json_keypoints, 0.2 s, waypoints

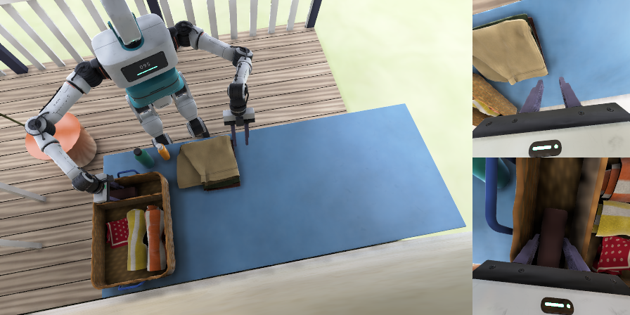R 511 -400 27, 5 16 -99, 95 -32 0, 61. L 633 225 216, 39 -16 -90, 38 92 0, 42. Base. Camera 1082 -11 1296, -34 16 -93, 48 88 -3
{"right": {"points": [504.5, -419.6, 144.8, 472.4, -387.1, 26.7, 548.9, -413.0, 26.4]}, "left": {"points": [586.1, 244.2, 325.0, 645.2, 253.3, 216.5, 621.5, 196.2, 216.4]}, "base": [0.0, 0.0, 0.000]}

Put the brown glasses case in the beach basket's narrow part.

{"right": {"points": [504.9, -419.8, 143.6, 467.8, -385.3, 25.7, 553.8, -414.3, 25.1]}, "left": {"points": [586.3, 244.0, 325.1, 645.5, 253.2, 216.6, 621.8, 196.0, 216.5]}, "base": [0.2, 0.0, 0.000]}
